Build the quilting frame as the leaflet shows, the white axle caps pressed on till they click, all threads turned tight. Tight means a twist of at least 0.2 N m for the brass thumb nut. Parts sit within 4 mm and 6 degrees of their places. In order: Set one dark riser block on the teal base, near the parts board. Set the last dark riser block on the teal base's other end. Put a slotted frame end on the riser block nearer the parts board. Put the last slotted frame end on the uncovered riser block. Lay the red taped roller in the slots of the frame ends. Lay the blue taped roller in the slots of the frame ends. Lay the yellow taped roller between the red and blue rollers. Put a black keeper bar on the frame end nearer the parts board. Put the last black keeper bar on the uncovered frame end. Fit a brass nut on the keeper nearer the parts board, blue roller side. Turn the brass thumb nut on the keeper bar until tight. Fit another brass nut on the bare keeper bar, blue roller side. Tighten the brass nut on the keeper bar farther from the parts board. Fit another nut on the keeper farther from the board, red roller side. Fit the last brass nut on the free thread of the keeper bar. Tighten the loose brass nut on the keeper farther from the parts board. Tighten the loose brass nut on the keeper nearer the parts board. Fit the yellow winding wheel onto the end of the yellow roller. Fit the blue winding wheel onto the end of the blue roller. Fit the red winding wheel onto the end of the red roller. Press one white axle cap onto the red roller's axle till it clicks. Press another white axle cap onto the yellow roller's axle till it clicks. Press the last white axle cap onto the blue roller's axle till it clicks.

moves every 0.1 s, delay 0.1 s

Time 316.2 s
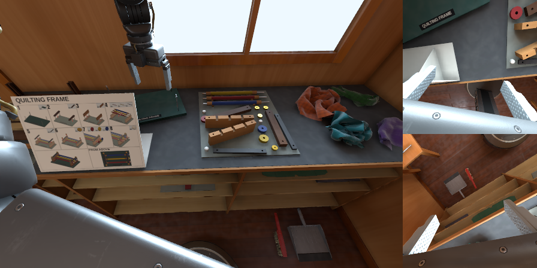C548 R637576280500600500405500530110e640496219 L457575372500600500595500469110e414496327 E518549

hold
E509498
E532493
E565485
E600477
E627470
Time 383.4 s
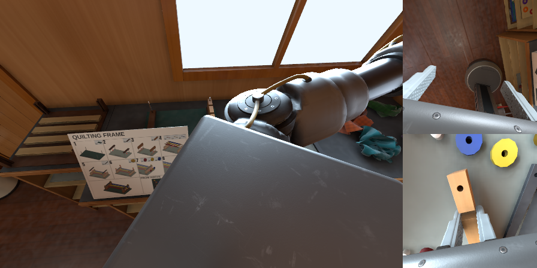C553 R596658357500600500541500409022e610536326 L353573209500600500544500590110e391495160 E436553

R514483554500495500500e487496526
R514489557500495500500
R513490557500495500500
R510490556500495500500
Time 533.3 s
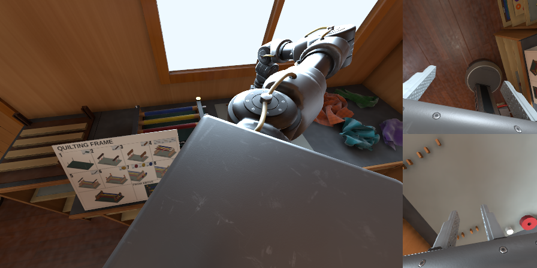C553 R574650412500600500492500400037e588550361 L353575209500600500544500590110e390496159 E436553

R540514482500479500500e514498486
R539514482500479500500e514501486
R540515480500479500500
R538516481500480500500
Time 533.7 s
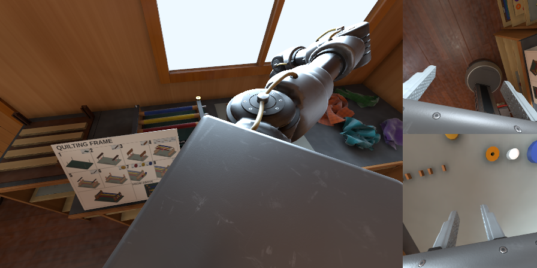C553 R592655404500600500525500403037e595548354 L353573209500600500544500590110e390495160 E436553

R538519479500480500500
R535519480501480500500
R529517483501484500500
R520512487500489500500
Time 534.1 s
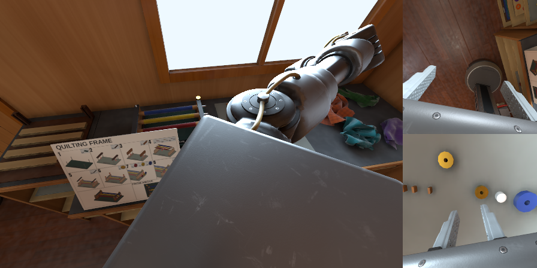C553 R605662397500600500547500412037e597549351 L353573209500600500544500590110e390495160 E436553

R510506494
R503502498
hold
hold
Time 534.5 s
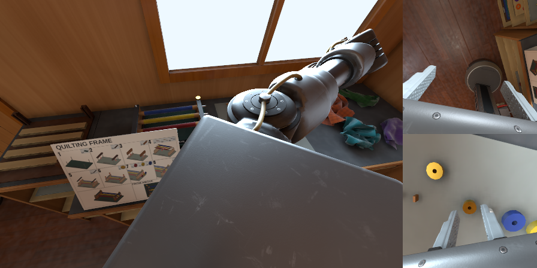C553 R610665394499600500556500417037e598551350 L353573209500600500544500590110e390495160 E436553

R500508500500500500503
R500515500
R500519501e498520501
R500517501e500521497
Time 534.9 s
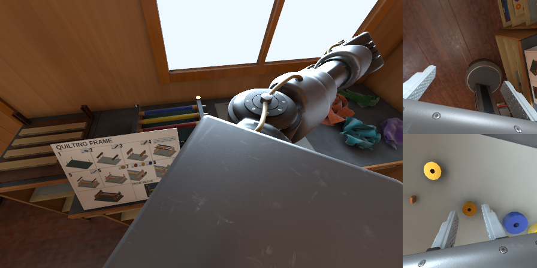C553 R611668394500600500556500417040e597553351 L353573209500600500544500590110e390496160 E436553

R500511500
hold
hold
hold
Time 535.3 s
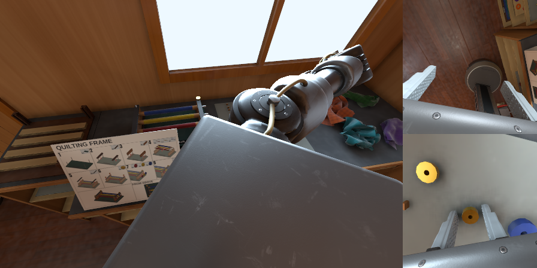C553 R610673394499600500556500417040e597559350 L353574209500600500544500590110e390496160 E436553

R500499500500499499460
hold
R500500500500500500500
hold
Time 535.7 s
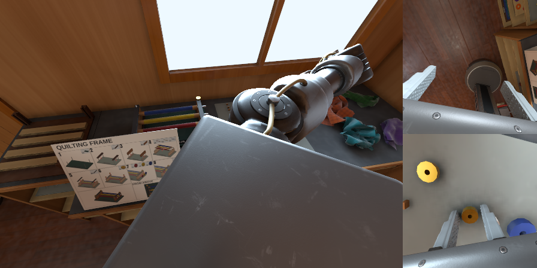C553 R611673394500600500557500418029e597559351 L353574209500600500544500590110e390496160 E436553

hold
hold
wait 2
R499491501
R496480502500499500500
